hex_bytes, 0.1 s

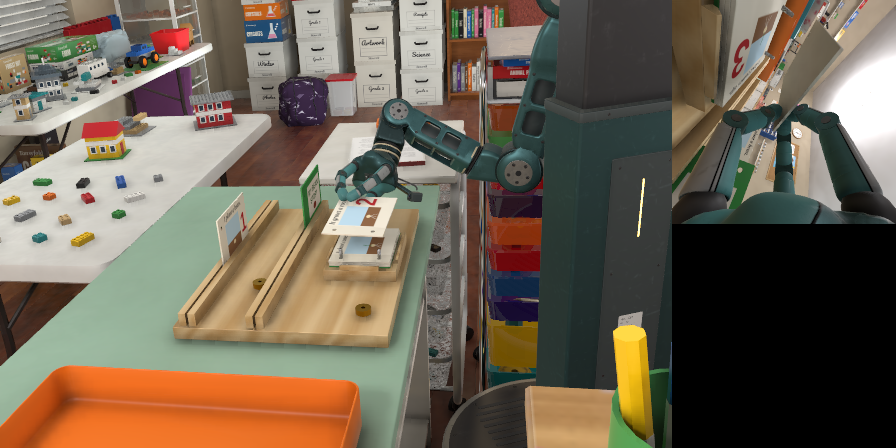R -12 458 1198, -47 7 -88, -3 -100 -7, 0, tips 0 -11 153, 6 3 151, -6 4 152. Base. Camera 1340, -3 39 92, 100 8 0

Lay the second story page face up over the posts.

8027E2803800800800FFF800800800800800800800800800800800800
